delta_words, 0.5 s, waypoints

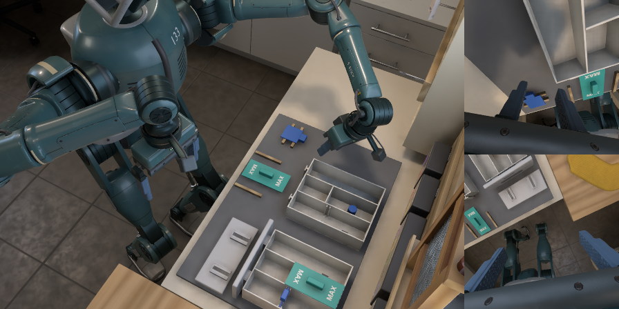R -114 765 512, 0 100 1, -68 1 -73, 110. L 260 1004 752, -30 93 22, -86 -17 -47, 44. Base. Camera 1108, 0 81 59, 100 0 0

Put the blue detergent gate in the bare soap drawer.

L left 31 down 40 away 87 tipaway 18 ccw 31 tipleft 4 B500500500
